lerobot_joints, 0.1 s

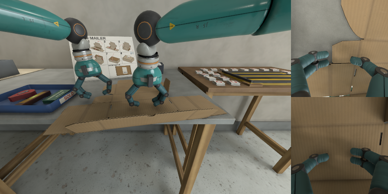R joints 91 30 -74 82 -110 79 -30, 539 -2 18, 17 3 -98, 20 -98 1, 48, tips 0 -33 130, 12 32 131, -12 32 131. L joints 87 49 -72 66 -91 76 -44, 607 204 21, 3 -10 -99, 18 -98 11, 47, tips 0 33 129, 12 -32 131, -12 -32 131. Torso joints 447. Base. Head 0 26. Camera 197 0 218, 90 0 -44, 0 -100 0
{"right_j1.pos": 91.0, "right_j2.pos": 30.3, "right_j3.pos": -74.5, "right_j4.pos": 81.8, "right_j5.pos": -109.9, "right_j6.pos": 79.2, "right_j7.pos": -29.6, "right_grip.pos": 38, "right_thumb_x.pos": 0.0, "right_thumb_y.pos": -33.0, "right_thumb_z.pos": 129.9, "right_index_x.pos": 11.5, "right_index_y.pos": 31.9, "right_index_z.pos": 130.8, "right_middle_x.pos": -11.5, "right_middle_y.pos": 32.0, "right_middle_z.pos": 130.5, "left_j1.pos": 87.0, "left_j2.pos": 48.6, "left_j3.pos": -71.7, "left_j4.pos": 66.2, "left_j5.pos": -90.8, "left_j6.pos": 76.0, "left_j7.pos": -44.3, "left_grip.pos": 38, "left_thumb_x.pos": 0.0, "left_thumb_y.pos": 32.8, "left_thumb_z.pos": 129.2, "left_index_x.pos": 11.5, "left_index_y.pos": -31.8, "left_index_z.pos": 130.6, "left_middle_x.pos": -11.5, "left_middle_y.pos": -31.7, "left_middle_z.pos": 130.9, "t1.pos": 446.9, "forward.pos": 0.0, "left.pos": 0.0, "turn_left.pos": 0.0, "pan.pos": 0.0, "tilt.pos": 26.3}

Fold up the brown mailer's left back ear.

{"right_j1.pos": 89.5, "right_j2.pos": 29.0, "right_j3.pos": -75.6, "right_j4.pos": 80.1, "right_j5.pos": -111.4, "right_j6.pos": 77.4, "right_j7.pos": -29.5, "right_grip.pos": 38, "right_thumb_x.pos": 0.0, "right_thumb_y.pos": -33.0, "right_thumb_z.pos": 129.8, "right_index_x.pos": 11.5, "right_index_y.pos": 32.3, "right_index_z.pos": 130.5, "right_middle_x.pos": -11.5, "right_middle_y.pos": 32.3, "right_middle_z.pos": 130.8, "left_j1.pos": 86.8, "left_j2.pos": 48.3, "left_j3.pos": -71.9, "left_j4.pos": 66.1, "left_j5.pos": -91.1, "left_j6.pos": 75.7, "left_j7.pos": -44.3, "left_grip.pos": 38, "left_thumb_x.pos": 0.0, "left_thumb_y.pos": 33.2, "left_thumb_z.pos": 129.9, "left_index_x.pos": 11.5, "left_index_y.pos": -32.0, "left_index_z.pos": 131.1, "left_middle_x.pos": -11.5, "left_middle_y.pos": -31.6, "left_middle_z.pos": 131.4, "t1.pos": 447.1, "forward.pos": 0.0, "left.pos": 0.0, "turn_left.pos": 0.0, "pan.pos": -0.1, "tilt.pos": 26.3}
